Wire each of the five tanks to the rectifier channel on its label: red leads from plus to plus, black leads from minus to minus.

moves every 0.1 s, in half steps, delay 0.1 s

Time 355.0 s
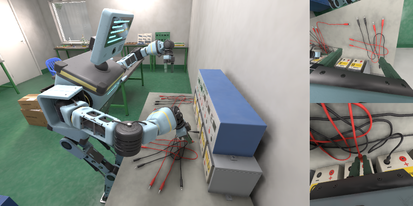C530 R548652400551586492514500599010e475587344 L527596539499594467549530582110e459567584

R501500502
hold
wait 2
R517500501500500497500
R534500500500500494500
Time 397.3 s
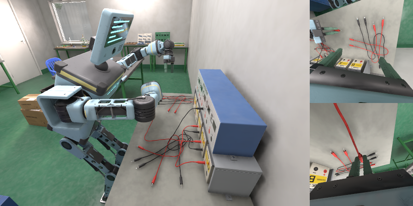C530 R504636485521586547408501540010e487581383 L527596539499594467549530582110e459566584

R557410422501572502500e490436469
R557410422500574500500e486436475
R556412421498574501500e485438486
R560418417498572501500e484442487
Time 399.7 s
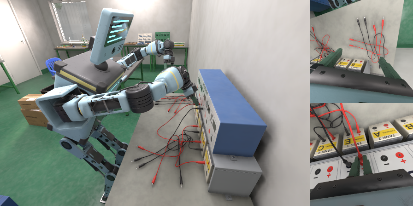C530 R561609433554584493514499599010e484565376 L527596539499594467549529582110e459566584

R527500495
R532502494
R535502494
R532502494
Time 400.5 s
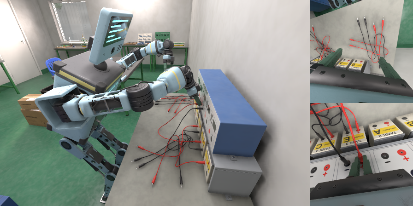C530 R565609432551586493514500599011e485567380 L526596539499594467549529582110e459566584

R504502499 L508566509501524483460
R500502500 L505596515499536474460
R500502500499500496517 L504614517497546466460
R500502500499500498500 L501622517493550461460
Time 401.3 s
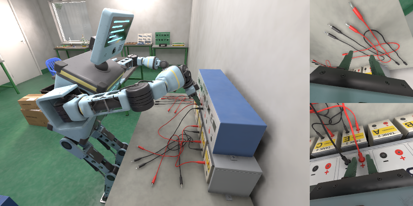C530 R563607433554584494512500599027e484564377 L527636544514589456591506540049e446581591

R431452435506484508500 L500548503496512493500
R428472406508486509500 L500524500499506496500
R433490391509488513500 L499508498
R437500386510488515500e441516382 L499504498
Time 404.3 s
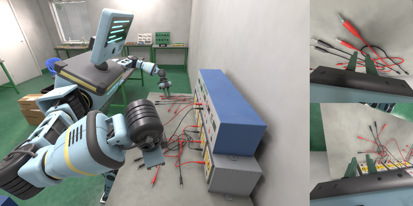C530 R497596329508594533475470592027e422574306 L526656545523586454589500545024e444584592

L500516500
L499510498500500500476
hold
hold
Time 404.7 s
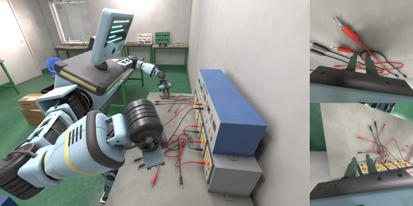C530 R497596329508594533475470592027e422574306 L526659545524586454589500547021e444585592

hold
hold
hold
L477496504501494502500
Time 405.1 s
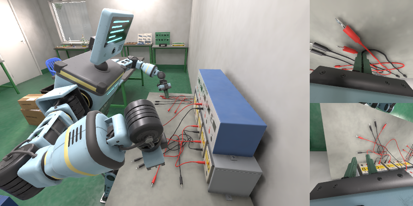C530 R497596329508594533475470592027e422574306 L526659545524585454589501546003e444585592

L451486508501486502500
L427486510502478499500e405514515
Re497494500 L416492509500474500500e394520512
L429500506498478501500e410516506
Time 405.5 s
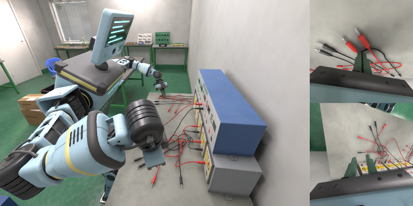C530 R498596329508594533475470592027e423575306 L516658546528586458583500555003e432586594

L451506505500486500500e442508500
L473508505500492500500
L487506503
hold
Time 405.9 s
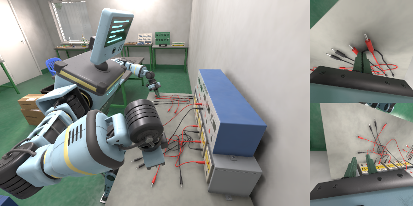C530 R497596329508594533475470592027e422574306 L505658547534586461576500565003e417589595

L497502500501500502500
hold
hold
hold
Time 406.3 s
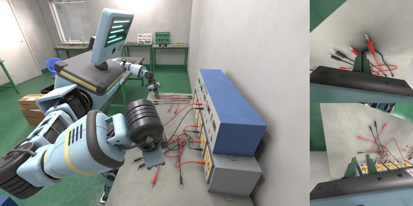C530 R497596329508594533475470592027e422574306 L504658547534586461575500566003e416589595

hold
hold
hold
L500500500500500500526
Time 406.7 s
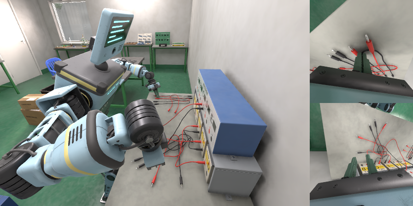C530 R497596329508594533475470592027e422574306 L504658547533586461575500566003e416589595

hold
hold
hold
hold
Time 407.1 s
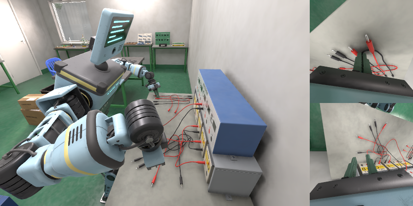C530 R497596329508594533475470592027e422574306 L504658547533586461575500566003e416589595

hold
L500500500
L503480500500496500500
L510450499500490500500
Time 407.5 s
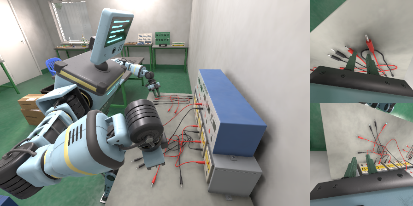C530 R497596329508594533475470592027e422574306 L504658547533586461575500566029e416589595

L538430502500482500500
L575424504500474500500
L606442504498470501500
L623468503498470501500
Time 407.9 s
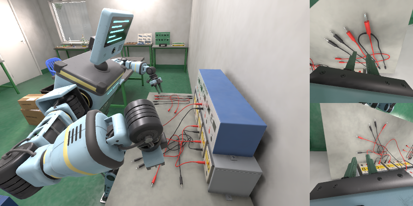C530 R497596329508594533475470592027e422574306 L513644548539586466566500575029e421587595

L630490505500470500500
L633500505500470500500
L633506505499470498500e615478465
L631508506499468498500e614478452
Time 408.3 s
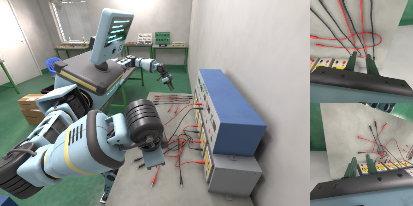C530 R497596329508594533475470592027e422574306 L541640549544586476547501588029e446583591

L631510509502468499500e611484442
L627516507502470499500e606494433
L605524505500474500500
L572534504500480500500
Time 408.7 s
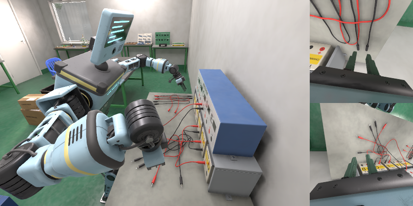C530 R497596329508594533475470592027e422574306 L566642550549586485528501596029e470579579

L538532504502486499500
L512522505
L501512504
L500506503
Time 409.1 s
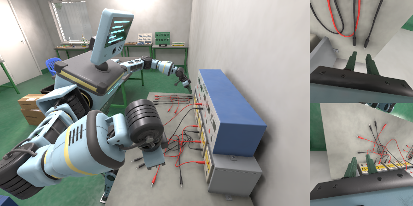C530 R498596329508594533475470592027e422574306 L580648551550586492515500599029e479581571

hold
hold
hold
L497524508500498500500
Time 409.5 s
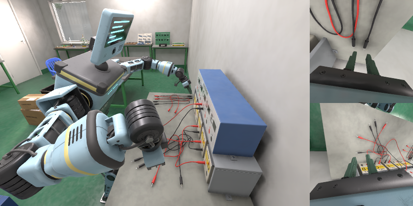C530 R498596329508594533475470592027e422574306 L580649551551586492515500599029e479582571

L495546515500496500500
L495550512
L498540504
L498524501
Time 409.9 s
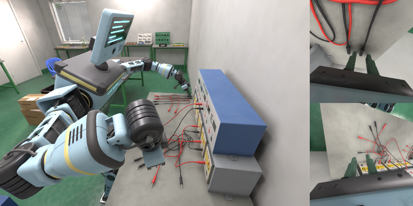C530 R498596329508594533475470592027e422574306 L579658554551586493513500599029e479585571

hold
hold
L500502500500500500472
hold
hold
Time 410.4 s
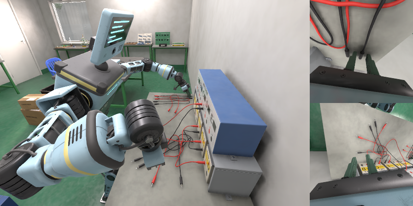C530 R497596329508594533475470592027e422574306 L579660554551586493513500599023e479586571

hold
hold
hold
hold
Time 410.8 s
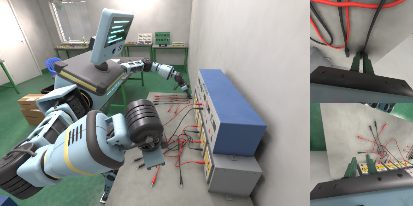C530 R497596329508594533475470592027e422574306 L579660554551586493513500599011e479586571

L499474496e495482504
L494444487e492468509
L482422460
L466420432
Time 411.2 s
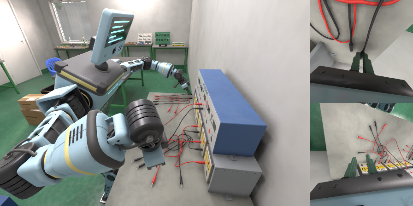C530 R498596329508594533475470592027e422574306 L578652551551586493513500599011e479583572

L455436407
L447462392e494472502
L444482385
L441496382500502503500
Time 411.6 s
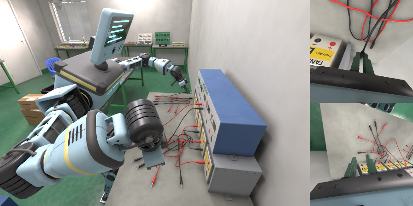C530 R497596329508594533475470592027e422573306 L568639530552585494513500599011e476576574

L441510382
L445518384e535494464
L455536389e543498452
L471550396e552516440
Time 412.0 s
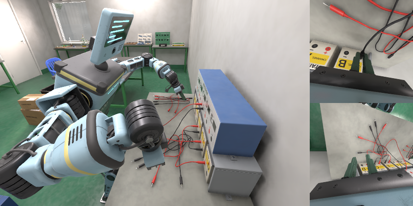C530 R497596329508594533475470592027e422574306 L557641507551586493513500599011e481574568

L507552423e549520437
L540544455
L543522479
L528508492
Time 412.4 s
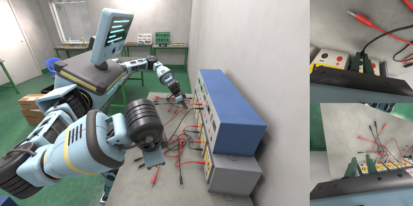C530 R498596329508594533475470592027e422573306 L559652489551586493513500599011e492578555

L514498498
L506500500
hold
hold
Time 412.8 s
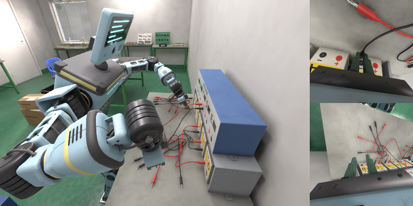C530 R497596329508594533475470592027e422574306 L562653489551586493514500599011e493579553

hold
hold
L512498508499500498500
L524498513
L525500508
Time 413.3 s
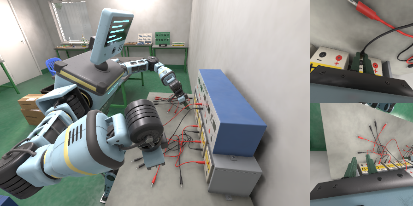C530 R497596329508594533475470592027e422574306 L563652490551586493514500599011e493579553

L521500500
L519498497
L519498497
L521498497
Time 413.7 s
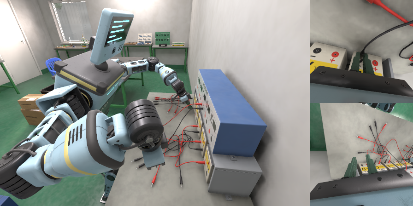C530 R497596329508594533475470592027e422574306 L568652491551586493514500599011e494580551

L526500496
L527500495e507500486
L530500495e508496482
L527498495499500496500
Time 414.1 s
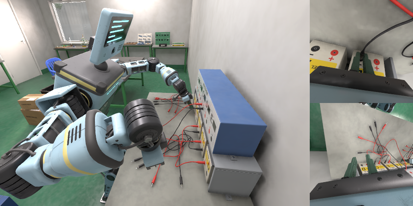C530 R497596329508594533475470592027e422574306 L570652490550586493514500599011e495580549

L523498496
hold
hold
L513498497
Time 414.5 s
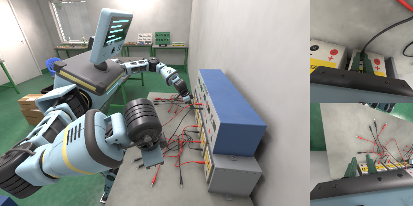C530 R497596329508594533475470592027e422574306 L571653490549587493514500599011e496579548

L504498499
L502498499
L499498498499500496517
hold
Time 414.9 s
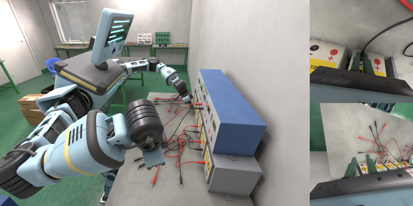C530 R498596329508594533475470592027e422574306 L571653490551586493514500599011e495579549

hold
hold
L497496500500502500500
L483476501500508500500
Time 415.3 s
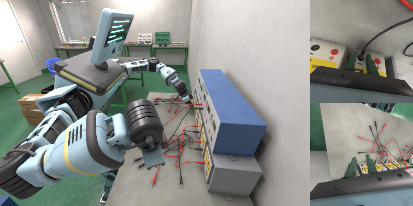C530 R497596329508594533475470592027e422574306 L571652490552585493514500599028e495579549

L467454505500516500500
L449448504500536500500
L436456502500558500500e455476565
L436476502500568500500e457490558
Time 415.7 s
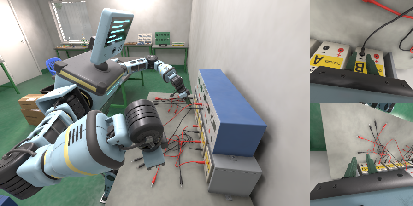C530 R497596329508594533475470592027e422574306 L564644490550585485529500596028e490576557

L442494500502572499500e462502548
L446502499502572499500
L448502500500570500500
L446504501500570500500
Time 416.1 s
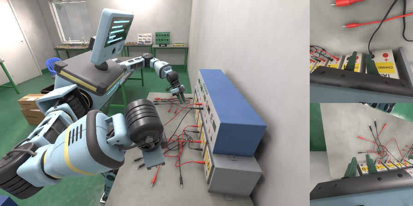C530 R497596329508594533475470592027e422574306 L551641490535585462573500568028e482575568

L444504503500572497500
L443504504502574499500e492516509
L443504504502574499500e498510501
L446506504502572499500e503512497
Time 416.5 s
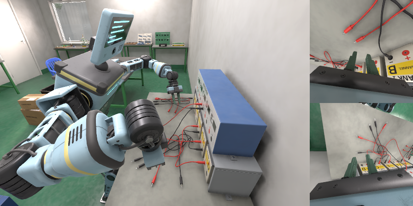C530 R497596329508594533475470592027e422574306 L538642491510585449598500520028e478580572

L447512506502570499500e506512495
L458524507500554500500e509512492
L474528504499536498500
L487526500500520500500
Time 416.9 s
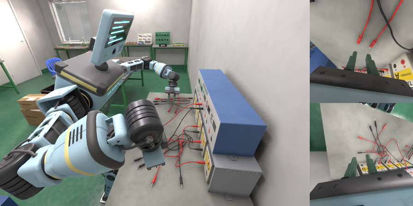C530 R497596329508594533475470592027e422574306 L527645492485585450596500471028e480582571

L497516500
L500508500500502500500
hold
hold
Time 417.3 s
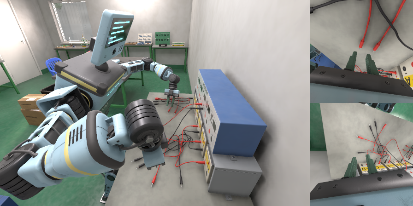C530 R498596329508594533475470592027e422574306 L525649492480585452593500462028e481584570

L498524504496504501500
L495546507490506503500
L495550507491504505500
L498542504
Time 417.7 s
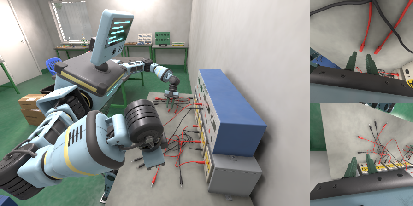C530 R497596329508594533475470592027e422574306 L525654493478583449592500460028e481587570

L498526501
hold
L500502500
L500502500500500500472
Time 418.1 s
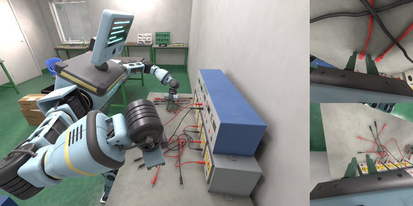C530 R497596329508594533475470592027e422574306 L524660493476582448591500459028e481590569

hold
hold
hold
hold
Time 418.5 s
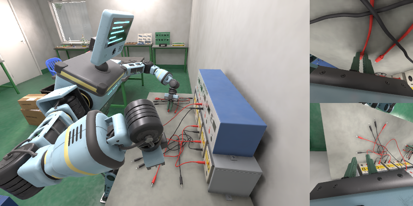C530 R497596329508594533475470592027e422574306 L524660494476582448591500459011e481590569

hold
L503472497500494500500e494482505
L506442495500482500500e488470513
L515426484500460500500e481462521
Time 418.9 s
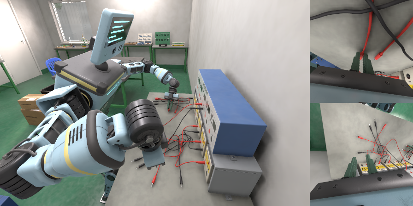C530 R498596329508594533475470592027e422574306 L525655493479582447593500463011e480589569

L522428473500442500500
L529440470500434500500
L531460468498432501500
L531478471498436501500e503466495
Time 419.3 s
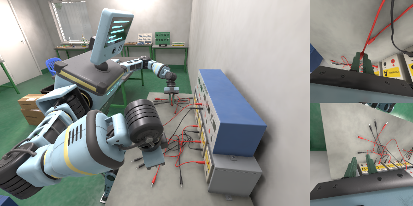C530 R497596329508594533475470592027e422574306 L530642488504582444600500506011e477581574

L528488474498440501500e509462489
L525494476498442501500
Re500502500 L522502479500446503500e518492482
Re500496500 L524500479500446500500e522510479
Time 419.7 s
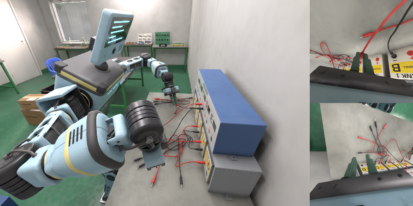C530 R497596329508594533475470592027e422574306 L536639482528582450587500549011e478575572

L524510479500442500500e528534474
L529514478498436501500e532554467
L530524477498432501500e542548451
L534534479500428500500
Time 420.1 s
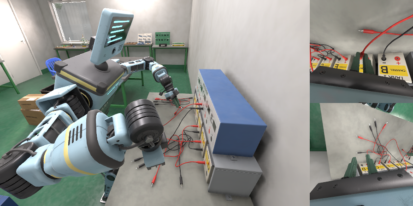C530 R497596329508594533475470592027e422573306 L542642477547582468557500582011e484581566

L543544476500434500500
L558548479499450498500
L558544485500468500500
L543522492498486501500
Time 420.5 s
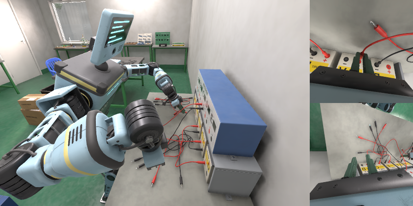C530 R497596329508594533475470592027e422574306 L553651472557582491517499599011e495589550

L526504496
L514500498
hold
hold
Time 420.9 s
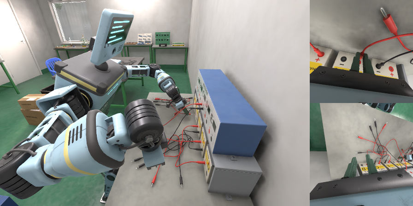C530 R497596329508594533475470592027e422574306 L558653471557582492514500599011e497591545

hold
hold
L514496498502500499500
L527496495500498497500e507492484
L526498494
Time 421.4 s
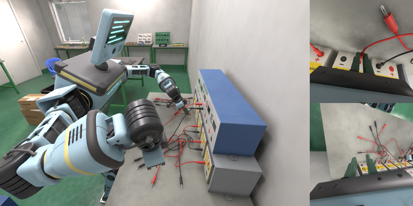C530 R497596329508594533475470592027e422574306 L559653471557582492514499599011e497591544

L519498494
L519500497
L520500496
L521500497
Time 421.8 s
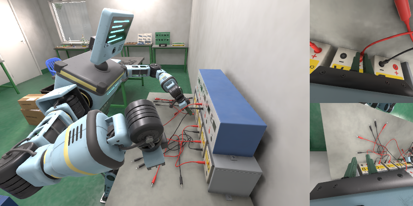C530 R498596329508594533475470592027e422573306 L564652470558581493513500599011e498591541

L526500496
L529500497
L534500497
L530500498
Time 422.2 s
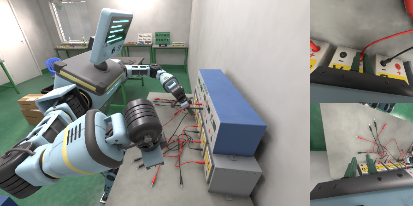C530 R497596329508594533475470592027e422573306 L567652470556582493513499599011e499591539

hold
hold
L514498498
L506498500
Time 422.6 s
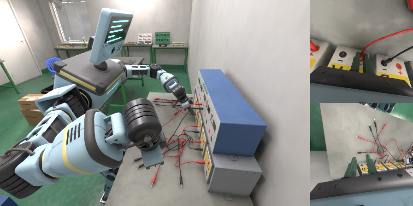C530 R497596329508594533475470592027e422573306 L567653470555583493513499599011e499591538

L501498502
L500498500499500496517
L500498500
hold
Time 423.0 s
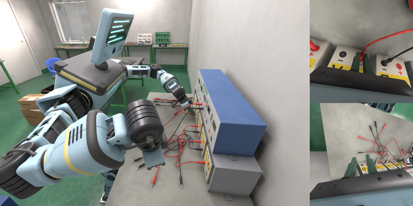C530 R498596329508594533475470592027e422573306 L567653470557582493513500599011e499591540

hold
L496498501500502500500
L483476501500508500500
L468454506500516500500e489470536
